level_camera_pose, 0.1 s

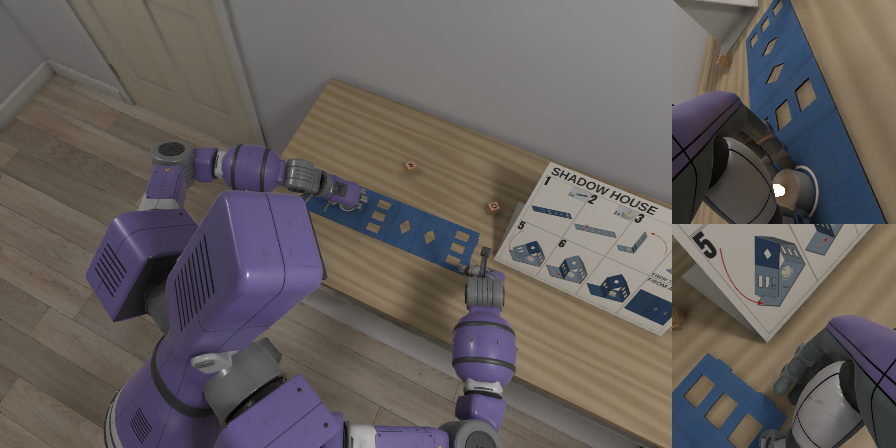R 294 1099 379, -36 75 56, 89 45 -3, 32, tips 15 23 124, 21 70 125, 4 70 125, -12 71 122. L -4 1139 590, 8 94 33, -97 0 24, 33, tips 15 -21 125, 21 -68 126, 4 -68 125, -12 -62 122. Base. Camera 1160, -3 91 42, 100 3 0
R574775345464575556589545497032t500500500i500500500m500500500r500500500 L499785398508594533403500524033t500500500i500500500m500500500r500500500 B500500500

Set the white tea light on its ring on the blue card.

Rt500499500 L499783398508594533403500524035t500501500i500497500m500497500r500497500
